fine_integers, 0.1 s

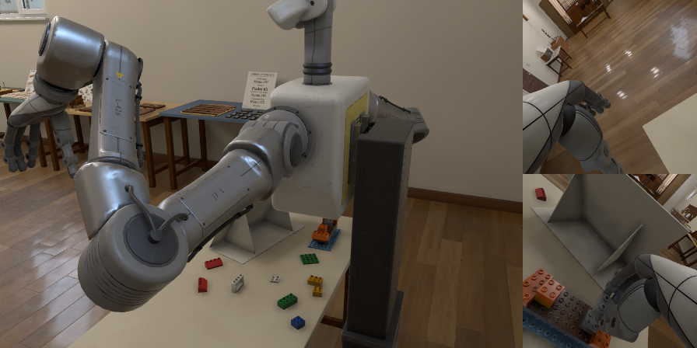R 197 -705 131, 0 1 -100, 100 2 0, 26, tips 15 30 133, 25 72 135, 6 71 135, -12 46 60. L 402 448 667, 0 0 -100, -100 0 0, 104, tips 9 10 133, 25 -112 135, 6 -113 135, -11 -113 131. Base. Camera -241 974 917, 38 -86 -34, -92 -40 -2
19713,-70464,13093,-21965,-22404,-149,2559,1519,2972,13350,2532,7153,13501,648,7149,13505,-1155,4623,6000,40216,44844,66683,-22211,22214,-44,10370,876,998,13307,2487,-11244,13485,648,-11261,13530,-1133,-11320,13130,0,0,0

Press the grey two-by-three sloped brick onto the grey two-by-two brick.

19954,-71427,11295,-22159,-22211,45,1106,1719,5972,12250,2346,5639,13003,586,5639,12916,-1158,4627,5997,40199,44866,66681,-22210,22209,-36,10370,876,998,13307,2488,-11245,13485,649,-11258,13531,-1132,-11319,13130,16,23,-4
